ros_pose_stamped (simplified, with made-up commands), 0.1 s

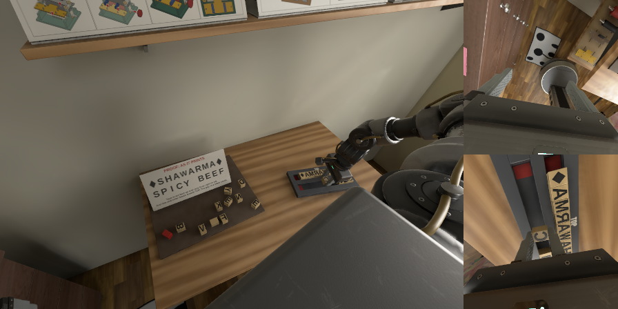R 289 -663 53, 13 -6 -99, 90 -42 14, 29. L 399 345 204, 0 0 -100, 0 -100 0, 110. Base. Head -35 47. Camera 115 -45 744, 56 -39 -73, -57 -82 0
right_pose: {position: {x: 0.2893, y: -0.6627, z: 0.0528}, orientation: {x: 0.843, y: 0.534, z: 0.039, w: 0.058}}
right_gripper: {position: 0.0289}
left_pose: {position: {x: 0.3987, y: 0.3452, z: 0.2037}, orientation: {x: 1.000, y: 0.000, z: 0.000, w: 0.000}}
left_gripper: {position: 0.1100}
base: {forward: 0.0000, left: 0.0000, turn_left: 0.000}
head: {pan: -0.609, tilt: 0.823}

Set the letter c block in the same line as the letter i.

right_pose: {position: {x: 0.2843, y: -0.6617, z: 0.0436}, orientation: {x: 0.843, y: 0.534, z: 0.038, w: 0.054}}
right_gripper: {position: 0.0209}
left_pose: {position: {x: 0.3991, y: 0.3450, z: 0.2037}, orientation: {x: 1.000, y: 0.000, z: 0.000, w: 0.000}}
base: {forward: 0.0000, left: -0.0001, turn_left: 0.000}
